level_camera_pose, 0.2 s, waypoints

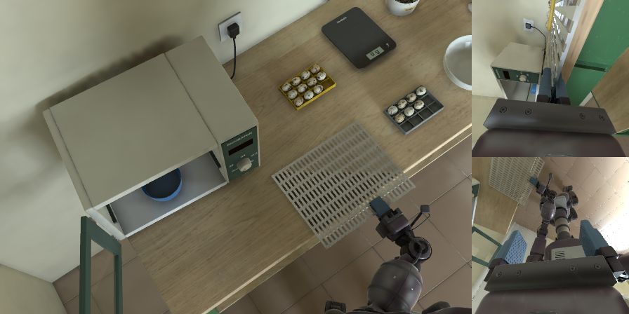R 450 789 392, 0 100 0, 98 0 -20, 94. L 330 1376 438, -54 0 84, 0 100 0, 4. Camera 1378, -6 91 40, 100 6 0
R612697348500600500598500480094 L582844359446500584500600500004

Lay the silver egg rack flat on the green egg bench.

L582844359446500584501600501016
